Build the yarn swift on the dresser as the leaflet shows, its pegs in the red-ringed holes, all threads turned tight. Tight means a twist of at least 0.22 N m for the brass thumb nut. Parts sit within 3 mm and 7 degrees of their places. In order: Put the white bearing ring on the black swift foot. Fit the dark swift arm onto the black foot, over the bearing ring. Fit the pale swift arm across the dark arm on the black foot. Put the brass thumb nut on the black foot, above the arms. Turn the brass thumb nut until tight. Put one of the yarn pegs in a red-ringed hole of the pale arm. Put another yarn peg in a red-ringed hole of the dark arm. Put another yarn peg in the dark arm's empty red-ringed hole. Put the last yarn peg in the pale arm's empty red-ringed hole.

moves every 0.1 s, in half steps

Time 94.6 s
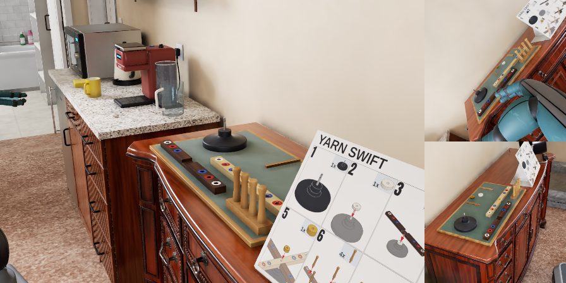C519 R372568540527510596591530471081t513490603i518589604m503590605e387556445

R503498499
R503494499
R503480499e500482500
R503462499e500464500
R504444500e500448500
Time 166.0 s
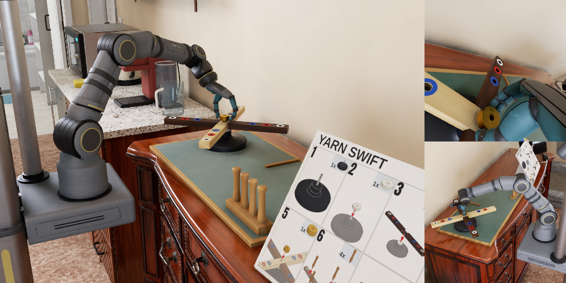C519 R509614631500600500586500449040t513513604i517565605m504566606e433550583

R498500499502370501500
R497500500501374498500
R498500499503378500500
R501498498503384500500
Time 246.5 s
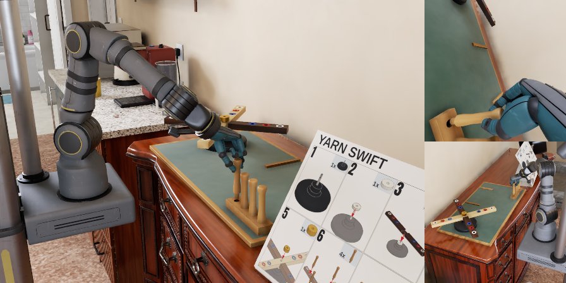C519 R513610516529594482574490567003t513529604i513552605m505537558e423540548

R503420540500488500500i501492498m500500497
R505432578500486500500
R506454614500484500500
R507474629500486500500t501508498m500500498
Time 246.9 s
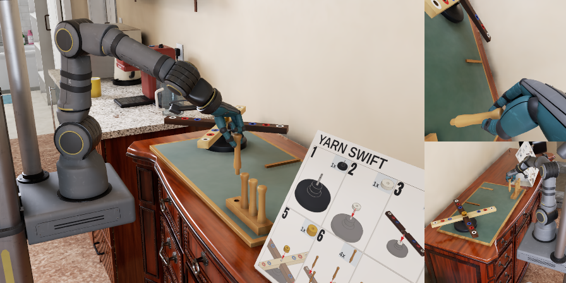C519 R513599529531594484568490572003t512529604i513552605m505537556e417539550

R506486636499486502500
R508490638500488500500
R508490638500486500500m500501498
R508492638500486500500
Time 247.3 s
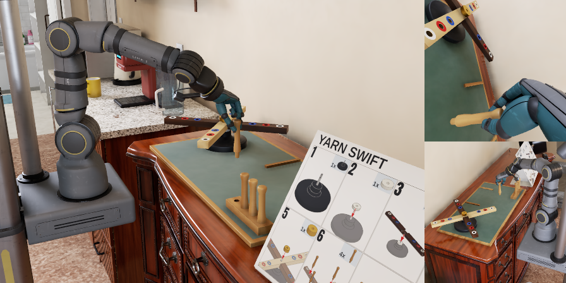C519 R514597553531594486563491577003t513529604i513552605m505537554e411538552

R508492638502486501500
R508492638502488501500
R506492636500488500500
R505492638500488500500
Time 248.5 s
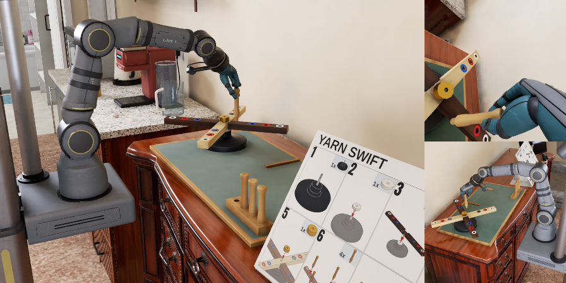C519 R517593623533594492544492589003t513529604i513552605m505538553e425540561

R508490638502488501500
R508490638500488500500e555534568
R506490636501488498500
R506492634501486498500
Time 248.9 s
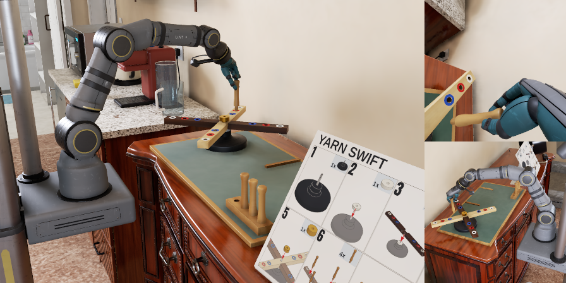C519 R518591647533594495537492592003t513529604i513552605m505538553e434546572

R506500624501488498500
R506508609500490500500
R504520575500492500500
R504526542
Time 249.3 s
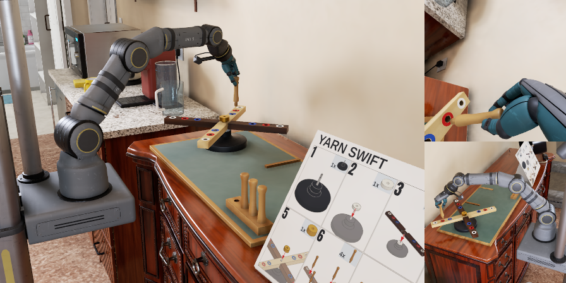C519 R519593664533594496532493594003t513529604i513552605m505538553e442555584

R502522514501498498500
hold
hold
hold
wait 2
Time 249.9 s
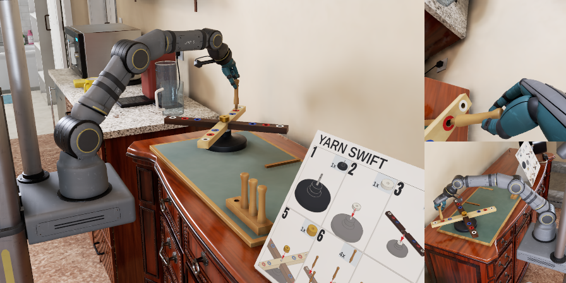C519 R519596665534594497532492595003t513529604i513552605m505538553e443556585

R501498496
hold
R501496496
hold
hold
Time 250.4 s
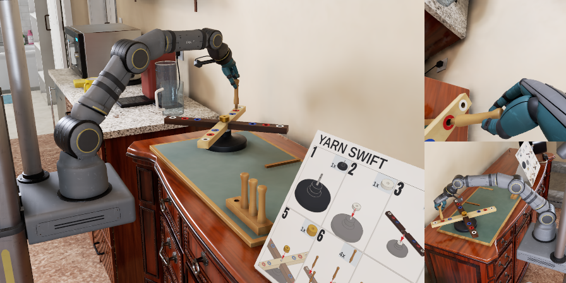C519 R519595665534594497532492595003t513529604i513552605m505538553e443556585

hold
R500502497
R500504497
R498506496
R500508497
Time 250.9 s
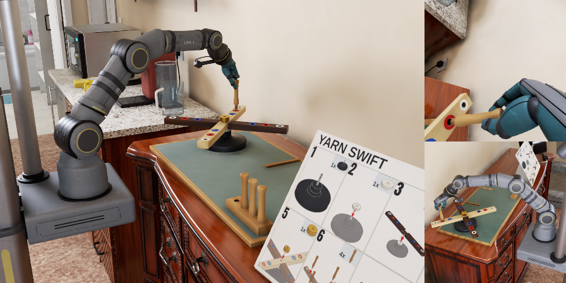C519 R519596665534594497532492595003t513529604i513552605m505538553e442556585

R500508497
R501510498
hold
hold
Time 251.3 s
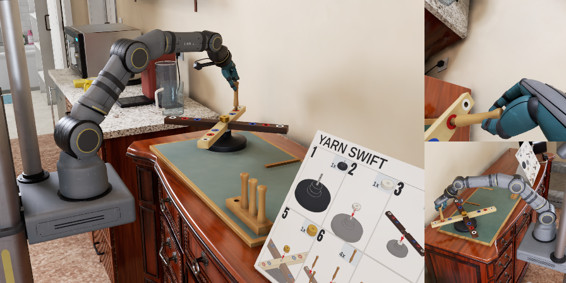C519 R519597665534594497532492595003t513529604i513552605m505538553e442556584

hold
hold
R501508498
R501516498
R501520498
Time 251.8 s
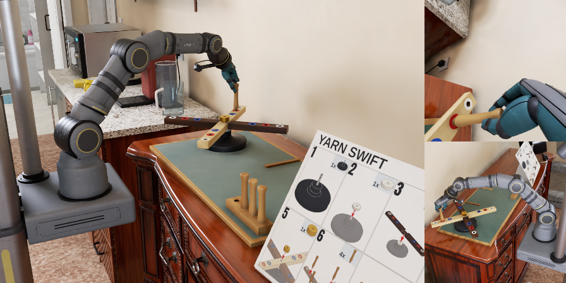C519 R519600665534594497532492595003t513529604i513552605m505538553e442556584

R501518498
R501512498
hold
hold
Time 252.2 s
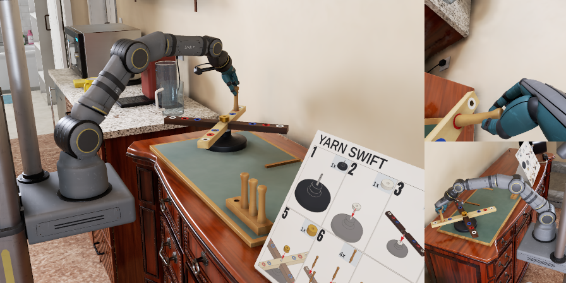C519 R519602665534594497532492595003t513529604i513552605m505538553e443556585

hold
Rt501506498i501494498
Rt500502500i500498500
Rt500499500i500501500
Rt500499500i500501500
Rt500498500i500502500
Rt500498500i500502500
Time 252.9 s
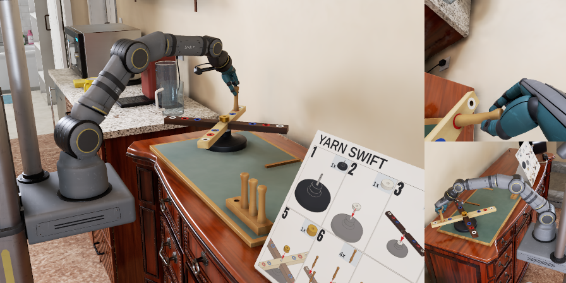C519 R519602665534594497532492595006t512527605i513554605m505538553e443556585

Rt500493500i500506500m500500501
Rt500488500i500511500m500501503
Rt500489500i500509500m500498506
Rm500498506
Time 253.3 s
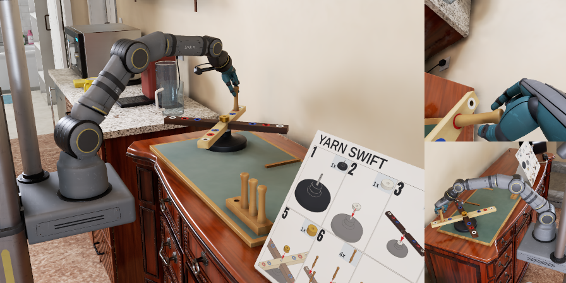C519 R519602665534594497532492595020t512518605i513563605m505538556e443556585

Rm500499506
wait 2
Rm500500501
Rm500500501
hold
R500496497
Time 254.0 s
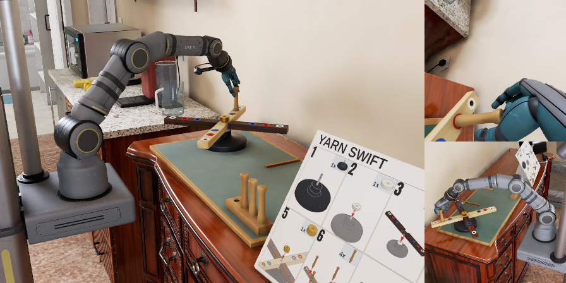C519 R519602665534594497532492595024t512514605i513565605m505537562e443556585

R494482498
R488464499
R486444499500504500500
R488434493500508500500
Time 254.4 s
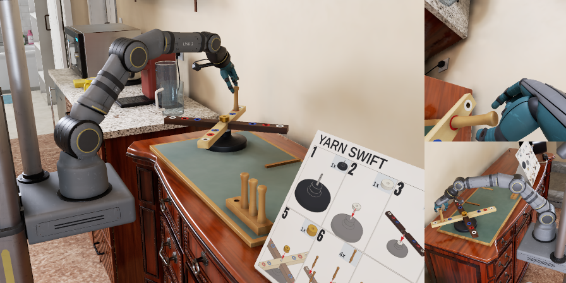C519 R517597665534594497532492594024t512514605i513565605m505537562e441555584

R492438464500516500500
R497450426500522500500
R499474390500524500500
R501492371502522501500
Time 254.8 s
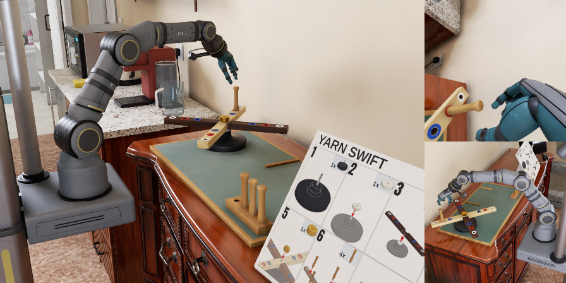C519 R516588655534594493542492590024t512514605i513565605m505537562e436549579

R501506364502520501500
R502512362500518500500
R501512361500518500500
R501512361500518500500
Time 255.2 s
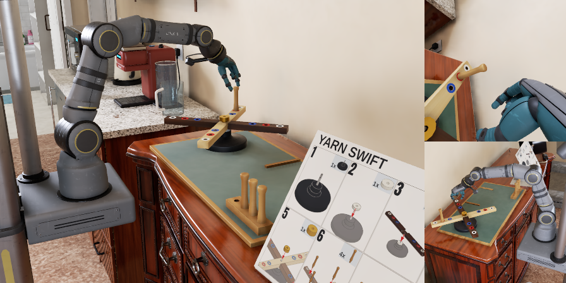C519 R516589635533594491551491586024t512514605i513565605m505537562e427542567

R499512363499518502500
R501512364499518502500
R503512365499518502500
R504512364500518500500
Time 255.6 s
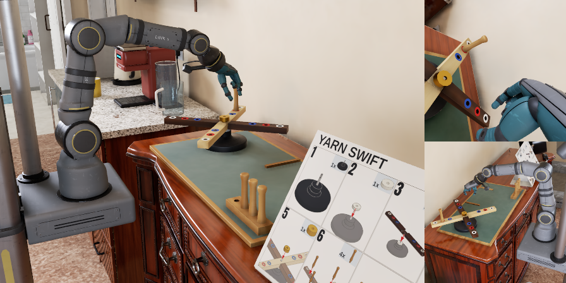C519 R516591612532594488559491580024t512514605i513565605m505537562e418539559

R502512362500518500500
R502512362499518502500
R501512364499518502500
R504512364499516502500
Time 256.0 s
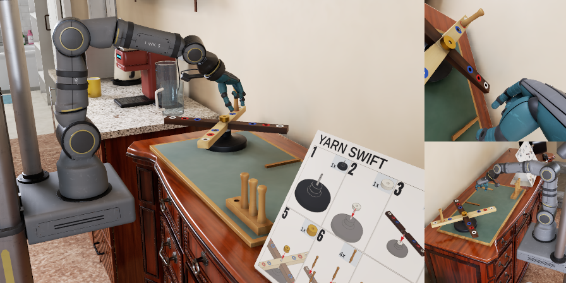C519 R516594586530594484568491573024t512514605i513565605m505537562e412538553

R502512362500518500500
R502512362500518500500
R501512364500518500500
R503512365498518499500
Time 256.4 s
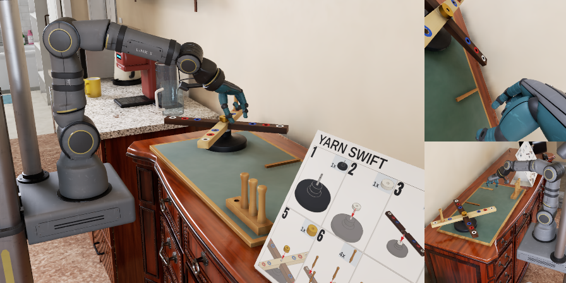C519 R516596562528594482575490565024t512514605i513565605m505537562e409538551

R503512365498518499500
R503512365500518500500
R502512362499518502500
R502514362499518502500
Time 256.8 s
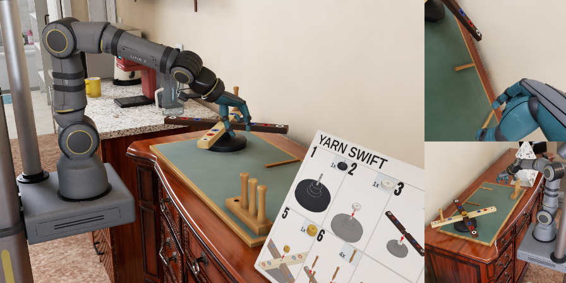C519 R516598539526594479581490557024t512514605i513565605m505537562e410538550

R502512362500518500500
R501514367500518500500
R503516378500516500500
R503522395498514499500
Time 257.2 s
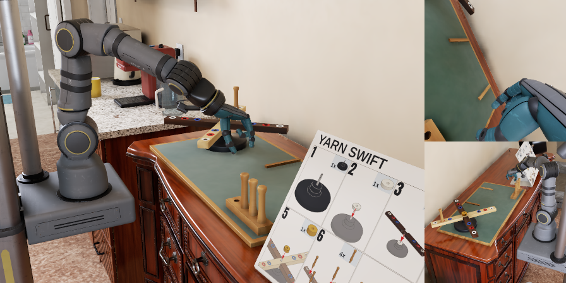C519 R516600519524594477586490549024t512514605i513565605m505537562e418539550

R502528427498510499500
R502530457
R501522481
hold
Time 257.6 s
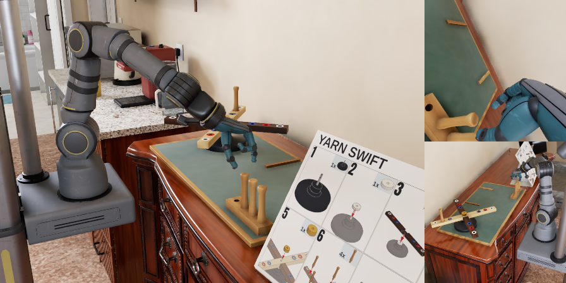C519 R516605507523594475589490545024t512514605i513565605m505537562e425540550

hold
hold
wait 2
R500502503
R502502504
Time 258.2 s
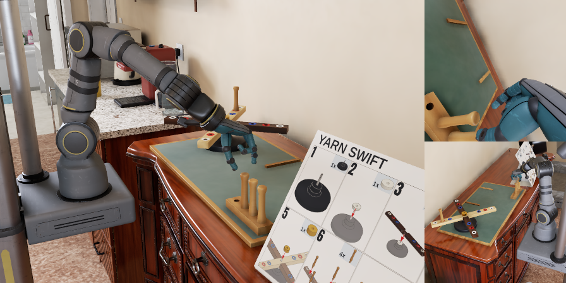C519 R516605507523594475589490545024t512514605i513565605m505537562e425540550

hold
hold
hold
R500516500
R502534501
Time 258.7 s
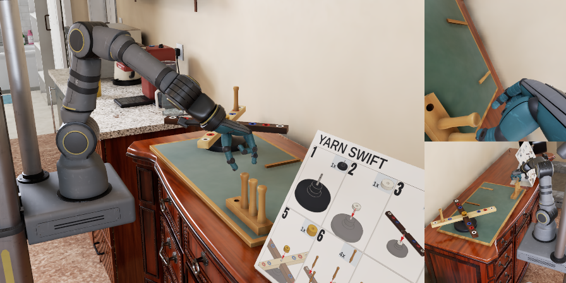C519 R517606507523594475589490545024t512514605i513565605m505537562e425540550

R503550500502500501500
R503552500
R503544500
R500534500
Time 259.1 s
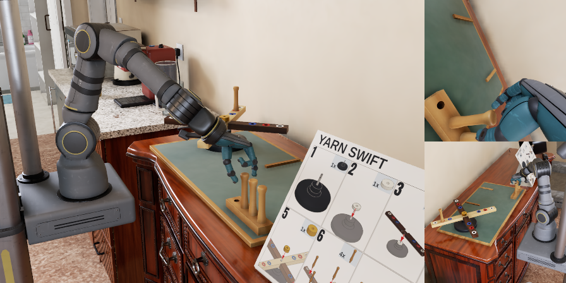C519 R517614507523594476589490545024t512514605i513565605m505537562e429541550

R500520500
hold
R502502501
hold
hold
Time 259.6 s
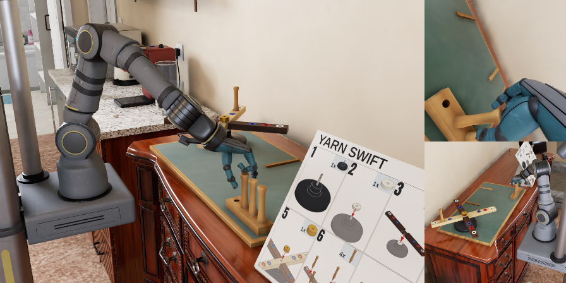C519 R517617507523594475589490545024t512514605i513565605m505537562e430541550

Rt500506500i500495500
hold
Ri500495500
Rt500505500i500495500
